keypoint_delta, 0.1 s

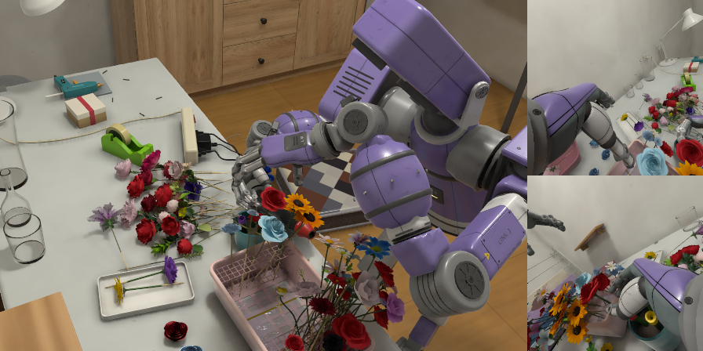R 52 900 1000, 48 26 -83, -85 -6 -52, 21, tips 15 29 124, 24 65 126, 7 65 125, -10 40 66. L 49 686 839, -21 95 21, 98 20 6, 96, tips 15 12 123, 21 -106 124, 4 -106 125, -13 -107 122. Base. Camera 1737, 4 63 77, 100 -6 0

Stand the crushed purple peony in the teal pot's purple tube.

R493495511496500498503500503t500503500i500498500m500500500r500500500 L500500500 B500500500
